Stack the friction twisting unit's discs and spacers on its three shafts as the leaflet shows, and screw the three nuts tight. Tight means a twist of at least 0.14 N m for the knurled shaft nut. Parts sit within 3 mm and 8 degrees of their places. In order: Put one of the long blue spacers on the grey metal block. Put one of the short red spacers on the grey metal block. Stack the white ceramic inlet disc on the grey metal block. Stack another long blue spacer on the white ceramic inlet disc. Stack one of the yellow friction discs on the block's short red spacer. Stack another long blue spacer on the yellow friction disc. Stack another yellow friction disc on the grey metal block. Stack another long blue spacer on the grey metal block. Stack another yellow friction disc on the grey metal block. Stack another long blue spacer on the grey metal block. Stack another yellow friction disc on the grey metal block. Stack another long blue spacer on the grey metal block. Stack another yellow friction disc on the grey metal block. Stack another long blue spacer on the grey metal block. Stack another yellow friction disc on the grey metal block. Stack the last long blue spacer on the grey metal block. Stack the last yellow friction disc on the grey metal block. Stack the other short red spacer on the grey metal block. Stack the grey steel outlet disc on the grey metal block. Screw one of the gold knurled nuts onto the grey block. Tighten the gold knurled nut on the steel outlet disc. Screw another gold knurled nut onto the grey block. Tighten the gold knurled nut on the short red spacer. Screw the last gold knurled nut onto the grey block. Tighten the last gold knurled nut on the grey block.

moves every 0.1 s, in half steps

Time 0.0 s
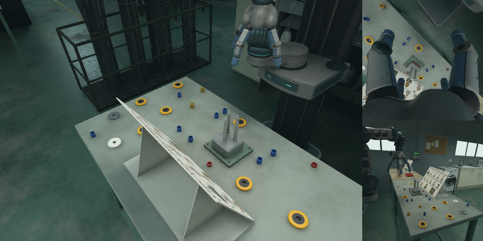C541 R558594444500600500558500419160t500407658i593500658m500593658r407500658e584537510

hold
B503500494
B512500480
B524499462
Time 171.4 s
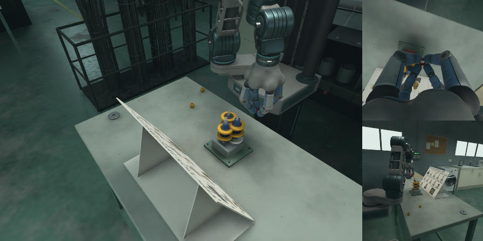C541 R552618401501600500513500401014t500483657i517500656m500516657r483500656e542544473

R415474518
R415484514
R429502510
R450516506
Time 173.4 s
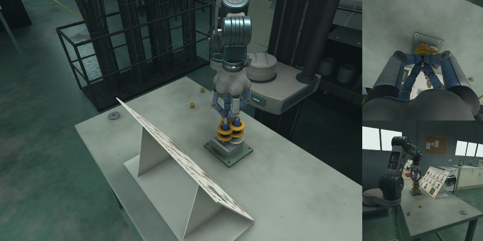C541 R533624405500600500513500401014t500483657i517500656m500516657r483500656e537544475

hold
hold
Rt500501500i499500500m500498499r501500500
R500498500t500500501i499500500m500501500r500500501
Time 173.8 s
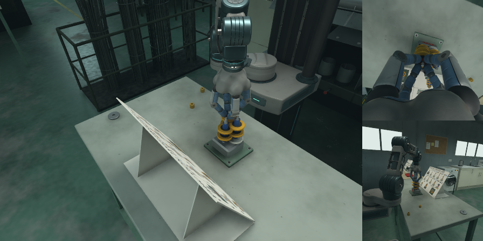C541 R533624405500600500513500401015t500482657i518500657m500516657r483500657e537544475

R500496500t500498500i502500500m500502500r498500500
R500488500t500496500i504500500m500504500r496500500
R496466502t500489500i511500500m500512500r489500500
R485446508t500478500i523500500m500523500r478500500
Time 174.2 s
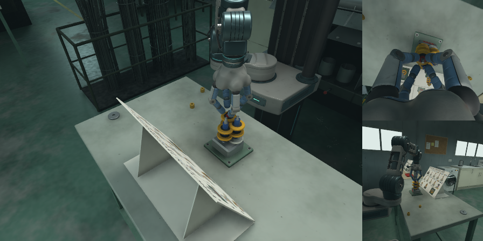C541 R532621405500600500513500401025t500477657i522500657m500521657r478500657e537544476

R452450520500498500500t500480500i521500500m500522500r479500500
R419470533500496500500t500487500i514500500m500515500r485500500
R402488541500494500500
R398500544500494500500
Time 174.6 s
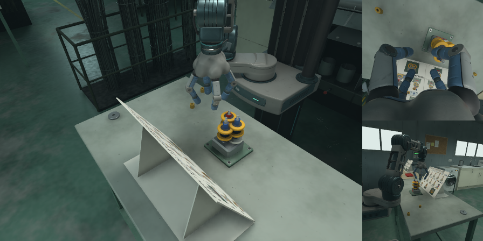C541 R516614412501600500516499401067t500457657i542500657m500543657r458500657e534543481

R398508544500494502500
R398514544500494502500i501500500
R398516544500494502500
R400520544500494502500
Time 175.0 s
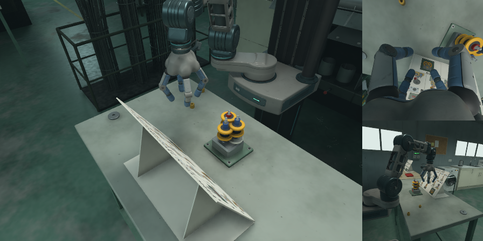C541 R494617421500600500521500402067t500457657i543500657m500543657r457500657e529543484

R400524542500492502500e464520502
R400526542500492500500
R402528541500494500500
R402532541500494502500
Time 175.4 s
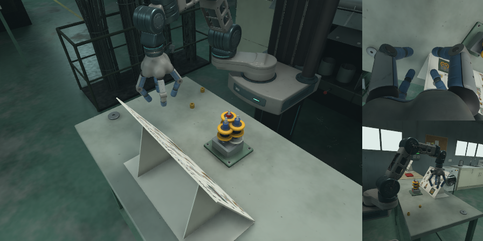C541 R473622430501600500526500403067t500457657i543500657m500543657r457500657e520548485

R404534539500494502500
R404536541500494502500
R404538539500494502500
R406540539500494502500
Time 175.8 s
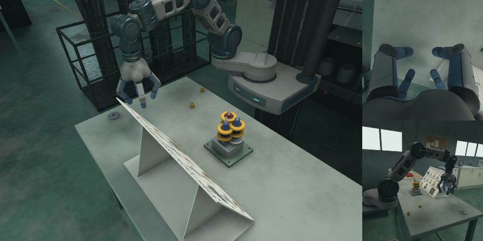C541 R453630438501600500531500405067t500457657i543500657m500543657r457500657e509553484

R408544539500492502500
R408548539500492502500
R410550536500494502500e441556497
R411554534500494502500
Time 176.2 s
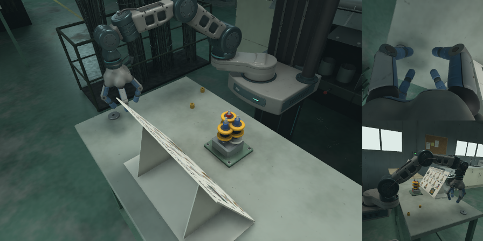C541 R434640447501600500536500407067t500457657i543500657m500543657r457500657e497563483

R417560534
R425564529498496502500
R444560520
R463552514
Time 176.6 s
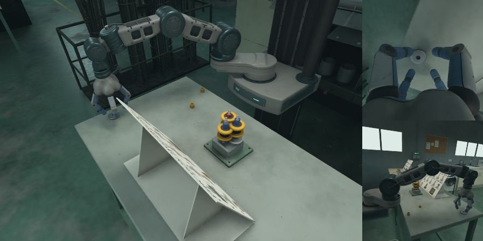C541 R420652453501600499538499408067t500457657i543500657m500543657r457500657e485576482

R484530504
R496510498
R500500498
hold
hold
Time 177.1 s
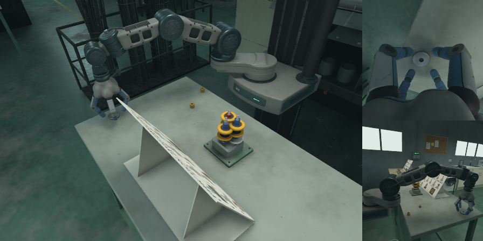C541 R418655453500600499538499407067t500457657i543500657m500543657r457500657e484578481

hold
R498508500t500504500i496500500m500496500r504500500
R496516502502500502500
R496518502t500504500m500496500r504500500
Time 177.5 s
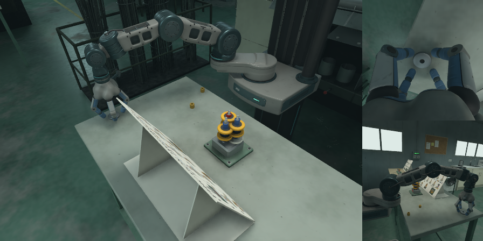C541 R418657453500600500538500407062t500460657i541500657m500541657r460500657e483579481

R498512500t500504500i496500500m500496500r504500500
R500506500t500504500m500496500r504500500
Rt500504500i496500500m500496500r504500500
Rt500504500i496500500m500496500r504500500
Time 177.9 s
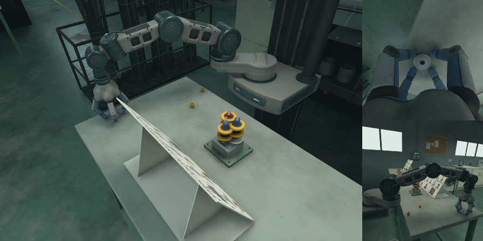C541 R418658453500600500538501407051t500465657i536500657m500536657r465500657e483580481

R500500500t500504500m500496500r504500500
Rt500499500i497500500m500496500r504500500
Rt500499500i497500500m500501500r499500500
Ri496500501m500501500
Rt500504499i496500499m500494498r506500498
Rt500512496i485500494m500482494r518500494
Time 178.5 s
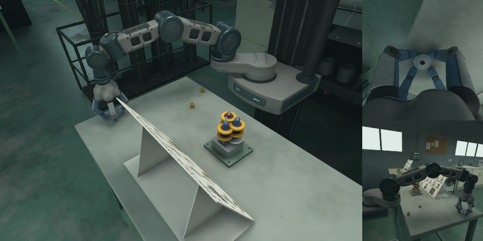C541 R418658453500600500538501407050t500466657i533500658m500534657r465500657e483580481

Rt500518493i474500488m500472488r529500488
Rt500517493i474500488m500473488r528500488
Rt500510496i483500492m500482492r518500492
R500504500t500511496i481500491m500481491r520500491
R500500500t500512495i480500490m500480490r521500490
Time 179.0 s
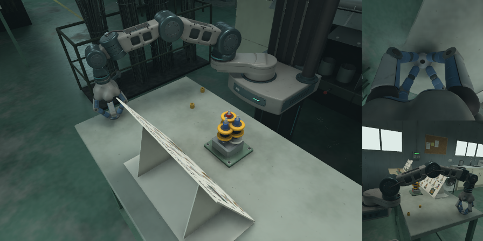C541 R418658453499600500538500407032t500474655i526500655m500525655r475500655e484579481

R500494500t500513494i479500489m500479489r522500489
R502484500i478500489m500477489r523500488
R509468495
R521456490
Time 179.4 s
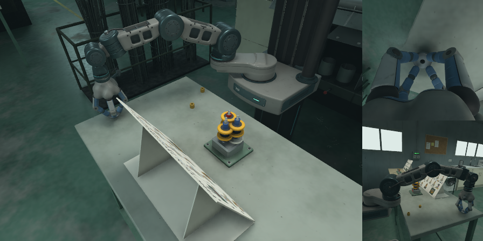C541 R418656453500600500538501407032t500474655i526500655m500525655r475500655e484577481

R538448480
R553448472500498498500
R563452469500496498500
R567458466500496498500e545460505
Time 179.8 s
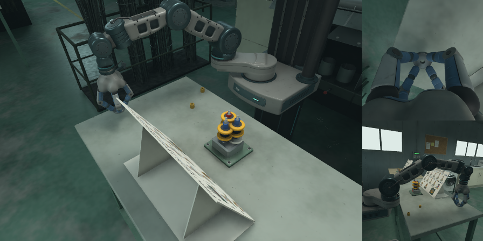C541 R429644448500600500539500408032t500474655i526500655m500525655r475500655e492568481

R569462466500494500500e545466505
R569464466500494500500
R568464464500494498500
R570466464500494498500
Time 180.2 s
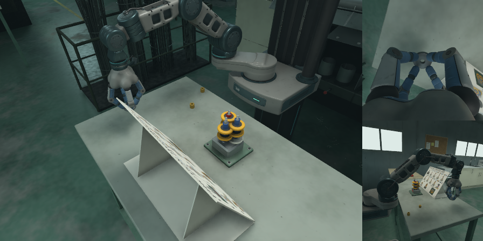C541 R443637440499600500543500410032t500474655i526500655m500525655r475500655e501560482

R570468464500494498500
R572470464500494498500
R570472462500494498500
R570472462500494500500
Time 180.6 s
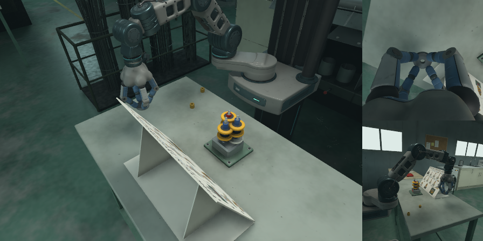C541 R458631433500600500546500411032t500474655i526500655m500525655r475500655e510554481

R572472464500494500500
R572472464500494498500
R572474464500494498500
R572476462500494498500
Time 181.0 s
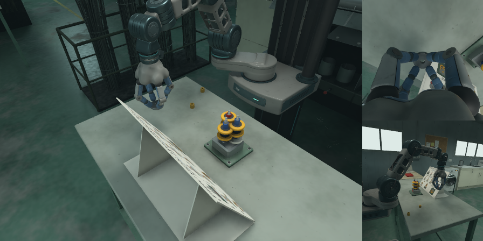C541 R473625425500600500550500413032t500474655i526500655m500525655r475500655e518549481

R572476462500494500500
R572476462502494500500
R572476464502494498500
R572476462500494498500
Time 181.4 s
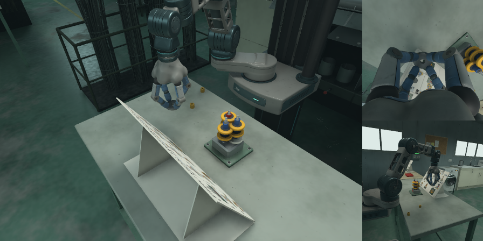C541 R488620417500600501554501416032t500474655i526500655m500525655r475500655e524547479

R572478462500494500500e523502489
R574480463500494500500e523502489
R574482463500494498500
R574482461500494498500
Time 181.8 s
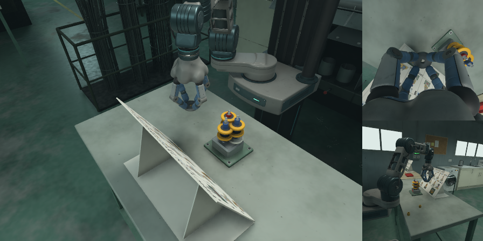C541 R504616409500600500557500418032t500474655i526500655m500525655r475500655e529546477

R574484461500494500500
R574486461500494500500
R574490461
R572496462
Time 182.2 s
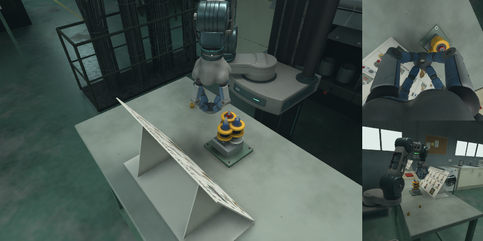C541 R519613401500600500560501420032t500474655i526500655m500525655r475500655e534546472

R561510469
R544520479
R523516489
hold
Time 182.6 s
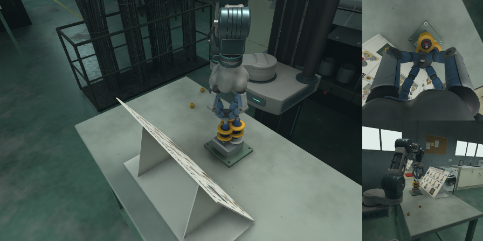C541 R529616396500600501560501420032t500474655i526500655m500525655r475500655e536546468

hold
hold
hold
R498508500
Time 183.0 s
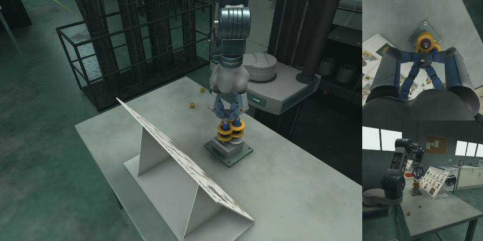C541 R529616396500600500560500420032t500474655i526500655m500525655r475500655e536546468

R498516500
R498520500
R498520500
R500520500
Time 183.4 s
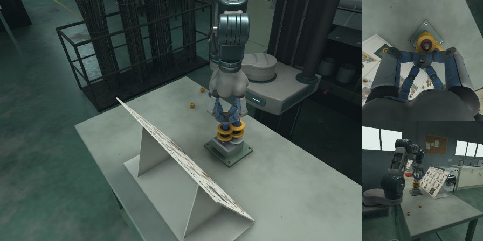C541 R529620396500600500560500420032t500474655i526500655m500525655r475500655e536547467

R500518500
R500512500
hold
hold
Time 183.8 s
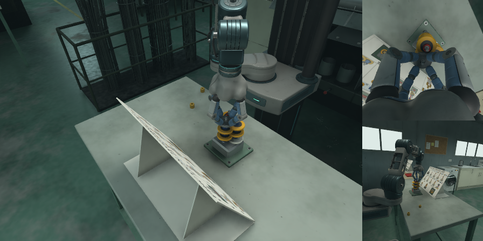C541 R529623396500600500560500420032t500474655i526500655m500525655r475500655e536547467

R500500500
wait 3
Rt500512495i480500490m500480490r521500490
R500498500t500503499i492500496m500492496r508500496
R500496500t500493502i506500501m500507501r493500501
Rt500489502i511500502m500513502r488500502
R498494500t500488503i513500503m500515503r486500503
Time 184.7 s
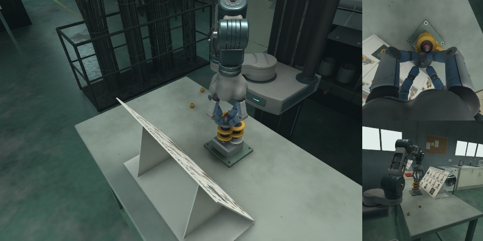C541 R529622396500600500560500420037t500471656i528500655m500527655r473500655e536547467

R500490500t500494501i508500502m500508502r492500502
R504468496
R506446485500498500500
R517452452500482500500
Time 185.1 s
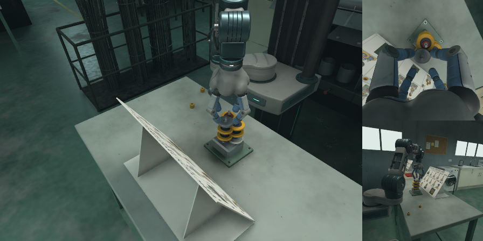C541 R529618395500600500560500420056t500462658i538500658m500538658r463500658e536546466

R531474420500464500500
R539502399500452500500e511538404
R541518397500450500500
R539530401500450500500
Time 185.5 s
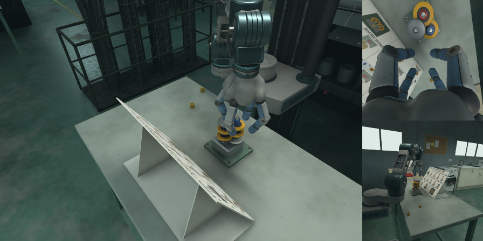C541 R536614376500600500582500442056t500462657i538500658m500538658r463500658e538553448

R539536399498448500500
R539542401498448500500
R537542403498448500500e533538404
R537546403498448500500e536540407
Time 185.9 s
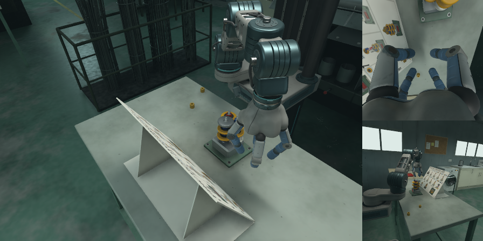C541 R544622356500600501597500476056t500462657i538500658m500538658r463500658e543561428

R539548403498448500500e540542409
R538550405496450500500e542546413
R536552405494450501500
R536556407490448503500
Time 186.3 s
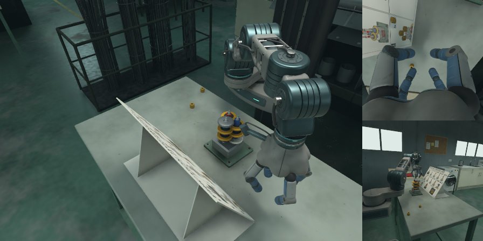C541 R552632336500600500599500512056t500462657i538500658m500538658r463500658e551572409

R534558412484450504500
R533562418483454506500
R530566424485460506500
R523564441489476505500
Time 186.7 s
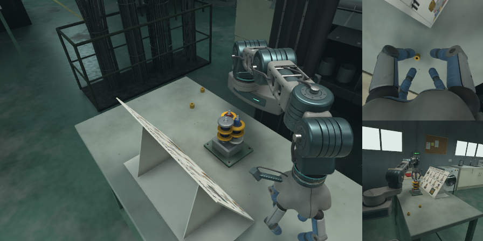C541 R558644319499600491590505544056t500462657i538500658m500538658r463500658e559584397

R514556462492492503500
R504532483
R501512494
R500502498498500500500
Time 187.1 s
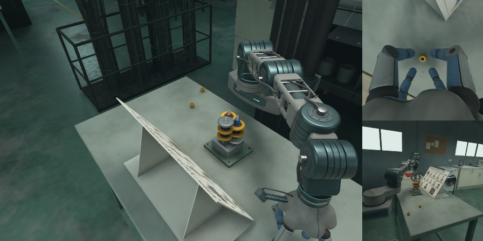C541 R560652314499599488588507547056t500462657i538500658m500538658r463500658e562589394

hold
hold
R498512498t500512500i487500500m500487500r513500500
R496522498
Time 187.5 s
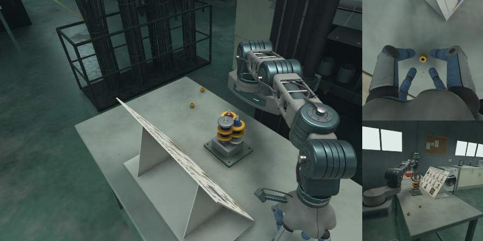C541 R560653314499599487588507547051t500465658i535500658m500535658r465500658e562589394

R494526499t500512500i487500500m500486500r513500500
R496518500t500512500i488500500m500488500r512500500
R500508500t500505498i491500496m500491496r509500496
Rt500504499i495500499m500495499r505500499
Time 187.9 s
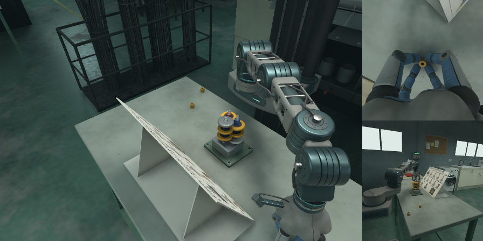C541 R559657314499599487588507547022t500479658i521500658m500520658r479500658e561591394

R500500500t500505498i493500497m500492497r508500497
R500500500t500512495i483500492m500482492r518500492
Rt500518491i473500484m500473483r527500484
Rt500517490i473500483m500472482r527500483
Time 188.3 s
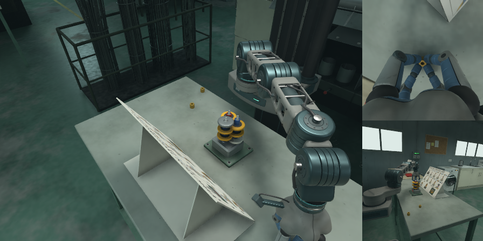C541 R560657314499599487588507547014t500483656i517500656m500516657r484500656e561591394

Rt500516491m500473483
Ri475500484m500474484r525500484
Ri474500484m500474483
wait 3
R500496500
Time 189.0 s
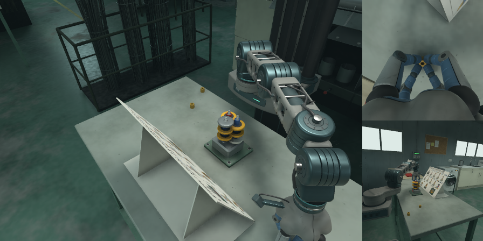C541 R560657314499599487588507547013t500483656i517500656m500516656r484500656e561591394

R500492500
R500486500
R498480502m500473483r526500484
R497468508502500500500
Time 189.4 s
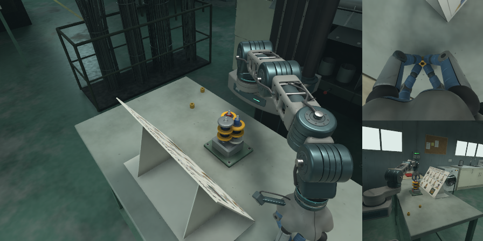C541 R559654314499599487588507547013t500483656i517500656m500516656r484500656e561589394

R492456521504500500500
R484442540508500499500
R477434561512500499500
R470434576514500498500e465448544
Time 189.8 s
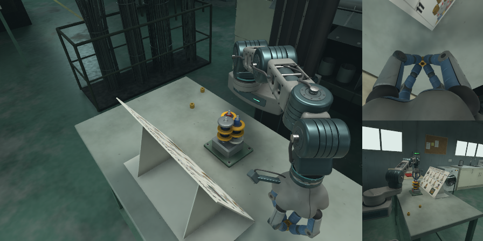C541 R556642323499600493588504548013t500483656i517500656m500516656r484500656e558581399

R467440584514500498500
R466444590512500499500
R466446592508500499500
R466450594
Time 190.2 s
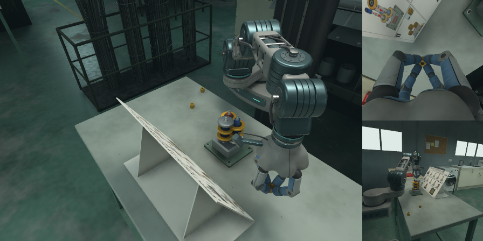C541 R549630342499600499588501548013t500483656i517500656m500516656r484500656e550568413

R465452597
R463454597
R463456597
R465460597
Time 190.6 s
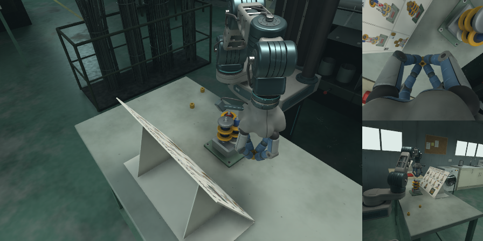C541 R541621362499600499588501548013t500483656i517500656m500516656r484500656e543556432

R463462599e472462594
R463464601e474468593
R461468601
R463474599
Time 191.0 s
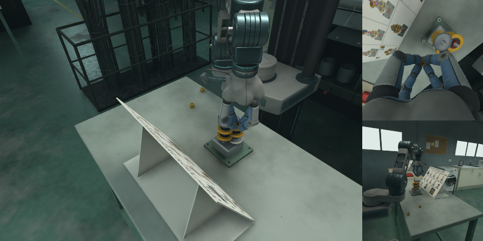C541 R534614382499600499588501548013t500483656i517500656m500516656r484500656e538548453

R466484592
R474504573
R481518548
R491516523
